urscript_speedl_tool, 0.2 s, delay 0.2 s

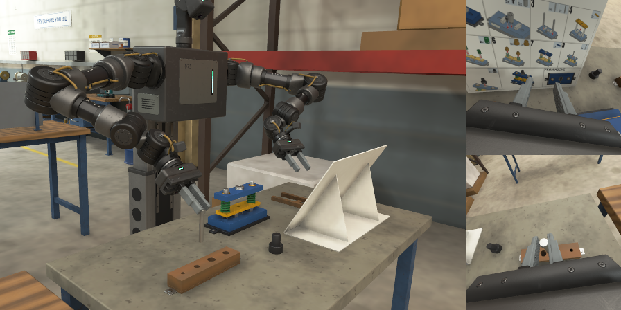R -65 328 931, 64 61 -47, -60 0 -80, 17. L 261 329 1393, 46 58 -68, -83 0 -56, 42. Camera 506, 1 21 98, 100 -4 0

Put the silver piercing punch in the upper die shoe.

speedl(in_tool([0.022, -0.212, -0.068, 0.57, 0.03, -0.43]), a=5) # right
rq_move(236) # right
speedl(in_tool([0.000, 0.000, 0.000, 0.00, 0.00, 0.00]), a=5) # left
rq_move(158) # left
